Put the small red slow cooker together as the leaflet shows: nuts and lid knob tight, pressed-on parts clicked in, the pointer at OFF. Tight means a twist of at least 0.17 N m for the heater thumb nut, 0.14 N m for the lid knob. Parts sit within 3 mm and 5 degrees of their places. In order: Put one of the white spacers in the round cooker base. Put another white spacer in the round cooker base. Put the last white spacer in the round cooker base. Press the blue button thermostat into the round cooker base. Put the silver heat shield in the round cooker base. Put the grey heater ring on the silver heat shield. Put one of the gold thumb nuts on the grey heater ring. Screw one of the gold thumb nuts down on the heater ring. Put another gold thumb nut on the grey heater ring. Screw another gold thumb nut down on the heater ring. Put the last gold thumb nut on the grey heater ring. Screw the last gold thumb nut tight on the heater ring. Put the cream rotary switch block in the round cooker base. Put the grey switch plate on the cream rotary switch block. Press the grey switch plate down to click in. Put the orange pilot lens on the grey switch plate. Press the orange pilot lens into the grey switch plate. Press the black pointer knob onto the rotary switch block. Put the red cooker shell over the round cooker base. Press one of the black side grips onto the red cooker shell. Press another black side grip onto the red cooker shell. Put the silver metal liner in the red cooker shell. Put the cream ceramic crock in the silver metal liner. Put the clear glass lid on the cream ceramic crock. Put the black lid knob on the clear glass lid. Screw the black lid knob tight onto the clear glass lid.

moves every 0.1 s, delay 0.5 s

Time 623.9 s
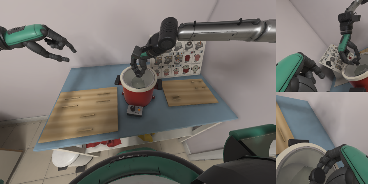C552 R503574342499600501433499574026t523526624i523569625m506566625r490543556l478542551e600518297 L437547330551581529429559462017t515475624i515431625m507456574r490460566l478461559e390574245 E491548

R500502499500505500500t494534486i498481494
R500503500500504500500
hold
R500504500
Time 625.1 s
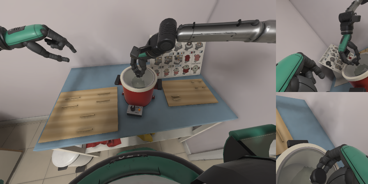C552 R503574342499600501441498581027t517526624i523568625m505568625r490543556l478542551e599518298 L437547330551581529429559462017t515475624i515431625m507456574r490460566l478461559e391574246 E491548

R502504502500508499500
hold
Rt503534487i498483494m500482493
hold
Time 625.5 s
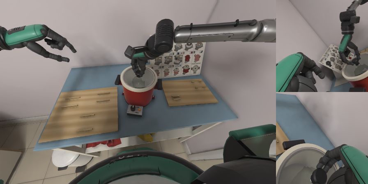C552 R503574342499600501451499587027t513526624i524568625m506568625r490543556l478542551e598517299 L437547330551581529429559462017t515475624i515431625m507456574r490460566l478461559e391574246 E491548

hold
R502504501499502500500
R502504501499506500500t504534487
R502504501500509499500
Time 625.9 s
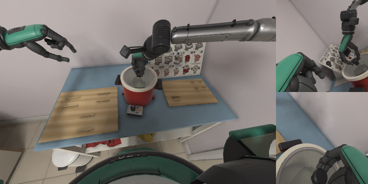C552 R503574342499600501458498591027t511526624i525566625m507569625r490543556l478542551e596517300 L437547330551581529429559462017t515475624i515431625m507456574r490460566l478461559e391574246 E491548

R502504501500510499500t506534487
R502504501500507500500
R502504501499504500500t509534487
hold
Rt511534487i496485495
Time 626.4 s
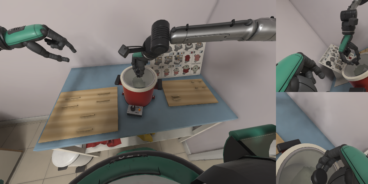C552 R503574342499600501464499593027t510526623i525566624m507569625r490543556l478542551e595516300 L437547330551581529429559462017t515475624i515431625m507456574r490460566l478461559e391574246 E491548

hold
Rt512535487
hold
R501500501500500500500t514535487i497484495
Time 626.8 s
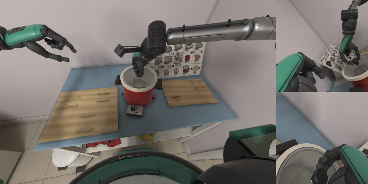C552 R503575342499600501470499596026t509526623i524566624m507569625r490543556l478542551e594516301 L437547330551581529429559462017t515475624i515431625m507456574r490460566l478461559e391574246 E491548

hold
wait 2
R500501500t513536486
R500500500500500500500
hold
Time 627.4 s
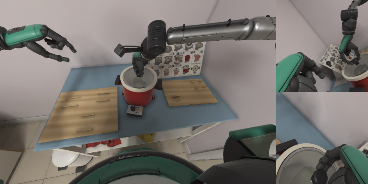C552 R503574342499600501470499595027t511526624i524566625m507569625r490543556l478542551e594516301 L437547330551581529429559462017t515475624i515431625m507456574r490460566l478461559e391574246 E491548

hold
R500500500
Rt508529490i497485496m499485495
R500502500500501500500t503512497i499494498m500494498
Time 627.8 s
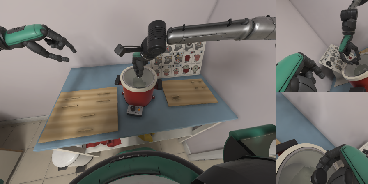C552 R503574342500600501469499595027t513526624i524567625m507569625r490543556l478542551e594516301 L437547330551581529429559462017t515475624i515431625m507456574r490460566l478461559e391574246 E491548

R501503500500502500500t499500500i501500500m500501500
R501504500t499499500i500501500m500502500
Rt499499500i500502500m500502500
R501502500t500498500i499502500m500502500
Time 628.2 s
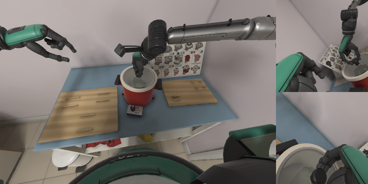C552 R503574342499600501469499595027t515525624i524567625m507568625r490543556l478542551e594516301 L437547330551581529429559462017t515475624i515431625m507456574r490460566l478461559e391574246 E491548

Rt500495500i500505500m500505500r500500501l500500501
Rt500490500i500511500m500510500r500500503l500499504
Rt500487500i500514500m500513500r501497505l500499503
Ri500509500m500509500r500498506l501498505
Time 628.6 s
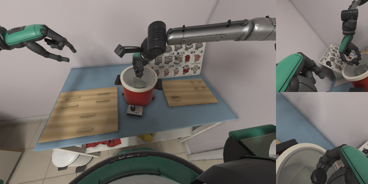C552 R503575342500600501471499596032t514523624i524570625m507571625r490543556l478542551e594517301 L437547330551581529429559462017t515475624i515431625m507456574r490460566l478461559e391574246 E491548

Rt501495500r500499503l500500503
Rr500500502l500500503
Rr500500502
R500499500
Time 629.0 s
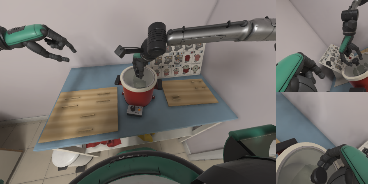C552 R503575342500600501471499596052t514514624i524580625m507580625r490542559l478541554e594517301 L437547330551581529429559462017t515475624i515431625m507456574r490460566l478461559e391574246 E491548

Rt500501500r500500502l501500501
R500499500r500500502
R500499500r500500502
R500498500l500499501
R500497500
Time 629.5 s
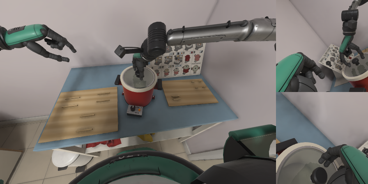C552 R503575342499600501471499596061t515509624i524584625m507585625r490540564l478540558e594517301 L437547330551581529429559462017t515475624i515431625m507456574r490460566l478461559e391574246 E491548

R503489500500499500500
R507480500501497501500
R518479501503492504500
R530483502505488506500
R537486503507485507500
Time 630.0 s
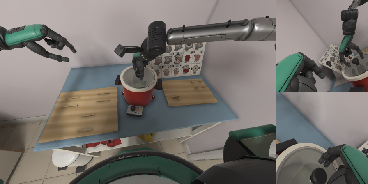C552 R503574342499600501471499596060t515509624i524584625m507585625r490540566l478539559e594516301 L437547330551581529429559462017t515475624i515431625m507456574r490460566l478461559e391574246 E491548

R538487503507484508500
R537488503506484508500
R537488504506484507500
R537488504506484507500
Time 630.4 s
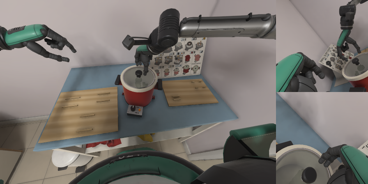C552 R510567343494600505461493592060t515509624i524584625m507585625r490540566l478539559e605518293 L437547330551581529429559462017t515475624i515431625m507456574r490460566l478461559e391574246 E491548

R537488505506484508500
R537488505507484508500
R538488505507484508500
R537488504506484507500
